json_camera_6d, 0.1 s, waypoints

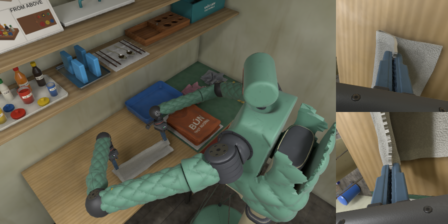R -23 186 1718, 29 89 35, -54 -15 83, 3. L -326 348 1554, 29 89 36, -54 -16 83, 3. Base. Camera 1440, 0 -71 -71
{"right": {"position": [-0.023, 0.186, 1.718], "rotation": [-0.790, 0.427, -0.440, -0.542, -0.151, 0.827], "gripper": 0.003}, "left": {"position": [-0.326, 0.348, 1.554], "rotation": [-0.793, 0.431, -0.432, -0.537, -0.157, 0.829], "gripper": 0.003}, "base": [0.000, 0.000, 0.000]}

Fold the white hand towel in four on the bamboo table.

{"right": {"position": [-0.043, 0.201, 1.760], "rotation": [-0.796, 0.424, -0.431, -0.503, -0.067, 0.862], "gripper": 0.002}, "left": {"position": [-0.346, 0.363, 1.597], "rotation": [-0.801, 0.422, -0.425, -0.475, -0.015, 0.880], "gripper": 0.001}, "base": [0.000, 0.000, -0.001]}
